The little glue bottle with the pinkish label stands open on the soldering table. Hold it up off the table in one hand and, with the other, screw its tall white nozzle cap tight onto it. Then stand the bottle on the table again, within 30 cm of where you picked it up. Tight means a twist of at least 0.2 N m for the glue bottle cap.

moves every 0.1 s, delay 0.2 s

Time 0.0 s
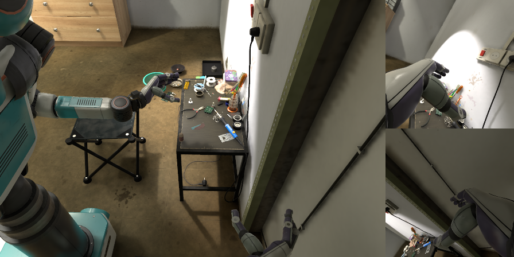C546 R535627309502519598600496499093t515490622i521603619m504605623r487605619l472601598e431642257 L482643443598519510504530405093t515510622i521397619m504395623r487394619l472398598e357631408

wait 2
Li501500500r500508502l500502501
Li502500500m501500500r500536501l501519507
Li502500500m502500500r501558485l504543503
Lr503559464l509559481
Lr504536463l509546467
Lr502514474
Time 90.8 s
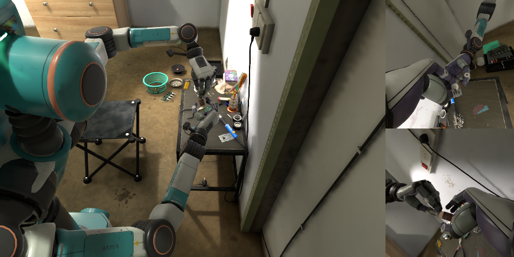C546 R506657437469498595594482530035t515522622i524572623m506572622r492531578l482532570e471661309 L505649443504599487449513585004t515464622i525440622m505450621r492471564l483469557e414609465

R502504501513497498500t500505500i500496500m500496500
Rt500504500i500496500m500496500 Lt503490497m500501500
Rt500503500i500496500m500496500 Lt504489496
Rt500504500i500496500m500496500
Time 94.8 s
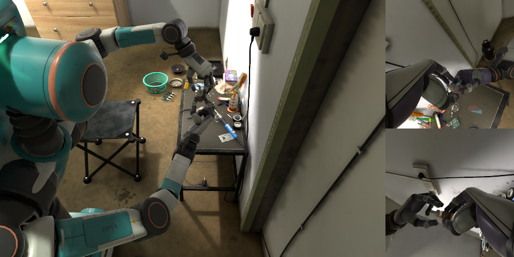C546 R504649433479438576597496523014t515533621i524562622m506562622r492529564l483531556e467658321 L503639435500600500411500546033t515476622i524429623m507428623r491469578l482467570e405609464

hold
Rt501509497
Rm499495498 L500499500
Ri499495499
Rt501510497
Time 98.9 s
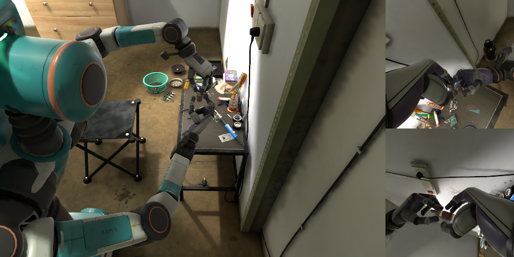C546 R504648433480443580597499524031t515524622i524570623m507571622r491531578l482532568e468660316 L504639435497600499410497544013t515467622i523439623m506439623r492472564l483469556e407609464

hold
hold
Rl500500501
hold
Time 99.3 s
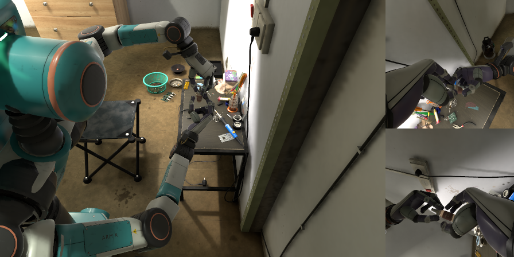C546 R504648433480446582597500524031t515524622i524570623m507571622r491531578l482532570e468661314 L504639435494600501411494544013t515467622i523439623m506439623r492472564l483469556e409608464

hold
R500500499498500503500t500503500i500497500m500498500 Lm499508496
R500500499496500506500t500505500i500495500m500496500
R500500499t500505500i500495500
Rt500505500i500495500m500496500
Rt500504500i500495499m500496500
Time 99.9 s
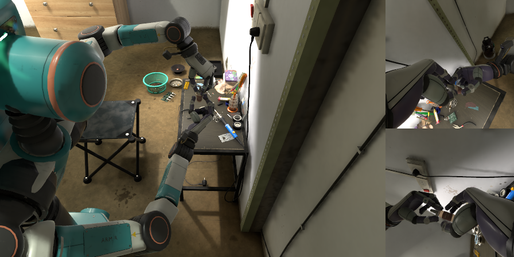C546 R504648433483448583597506524025t515528622i524567623m507568622r491531578l482532570e467663312 L504639435494600501411494544012t515467622i523439622m506440623r492472564l483469556e409608464

Rt500504500i500495499m500496500
Rt500504500i500496499m500496500 Lt499489496
Rt500499500i500502501m500496501
Rt500503499i499502500m499500500 Li500504499
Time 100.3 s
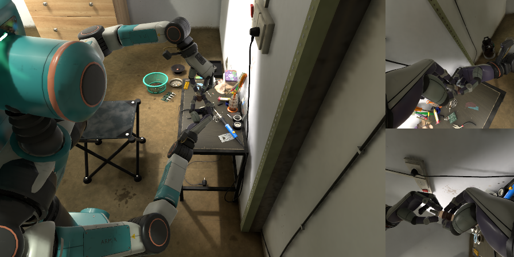C546 R504649433483448584597506523016t515532622i524562623m507563623r491531578l482532570e467663312 L504639435494600501411494544012t515467622i523439622m505440622r492472564l483469556e409608464

Rt501509497i499498500m499498499r500499498l501500499 Lm500508497
Rt501515495i499494499m499495497r501499496l502499496 Lt500488496
R499499500500500501500t501512496m500493497 Li499504499
Rt501512496i499494499m500492497r500499496l502499496
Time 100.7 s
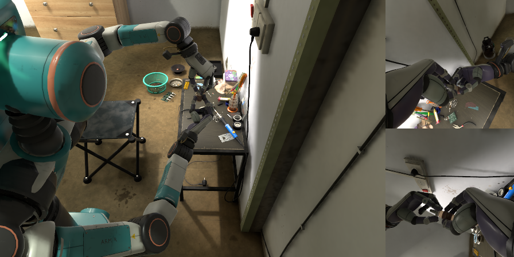C546 R504649433483448584597506523014t515533622i524563623m506563623r491531578l482532569e467663312 L504639435494600501411494544012t515467622i524439622m506440623r492472564l483469556e409608464

Rt501513496r500499496l501499496 Li499505499m500509496
Rt502516494i499492498m500491496r500499496l501499496 Lt500487495
Rt503526489i498488497m499486494r500499496l501500497
Rt504530485i498485495m499483492r500499496l501500497
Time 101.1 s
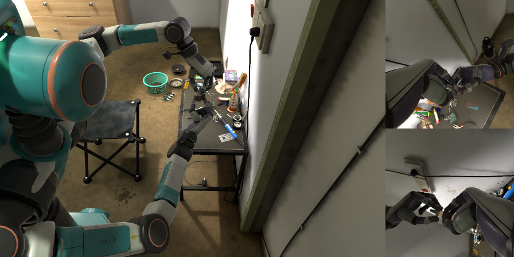C546 R504648433483448584597507523013t515534622i523562623m506562623r492530573l484530563e467663312 L504639435494600501411494544012t515467622i524439622m506440623r492472564l483469556e409608464

Rt504531484i497484495m499482492r500499496l500500498 Lt500486495
Rt504532484i497484495r500499496l500500498
Rt504532483i497483495m499482491r500499496
Rr500500496l500501499
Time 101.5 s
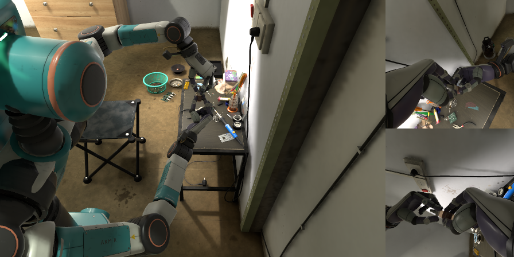C546 R504648433483448584597506523012t515535622i523561623m506562623r492528568l484530559e467663312 L504639435494600501411494544012t515466622i524440622m506440623r492472564l483469556e409608464

Rl500501499 L499499500500503500500t501483493i499507498m500511495r500499499
L499500500499522500500t503472487i498513496m499517492l501500502
L500500500498542500500t504466482i497516494m499520489
R500500500t505533482i498485495r500501497 L500500500498551499500i497516494m500519490l501500501
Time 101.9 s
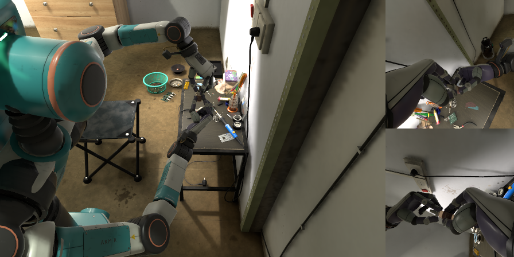C546 R504648433483448584597506523012t515534622i523560622m508561623r492528565l483531557e467663312 L503639435494600501418494556010t515466622i524440622m505441622r492471565l483469557e410608464

L500499500498554499500t501467482i497517494
L500499500497555499500i497519494m501515492
L500499500497553499500t495468483
Rt507535482i498487496 L500498499499535500500t493471484i496520493r499500498
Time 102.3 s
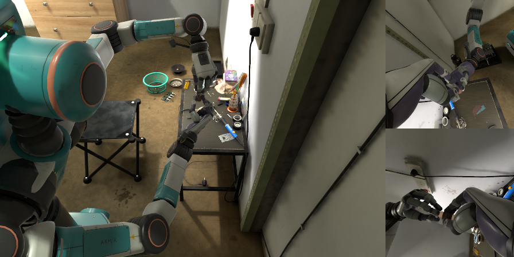C546 R504648433484448584597507523012t513533622i523559622m508561623r492529564l483531557e466663312 L504640435497600501483498599005t523462621i525439623m503446621r492471565l484469557e426601465

L501498499500513500500t491475486m504514491
hold
L500499499t496475485i494514495m504511494r500500498
Lt498476485i494514495m503512493
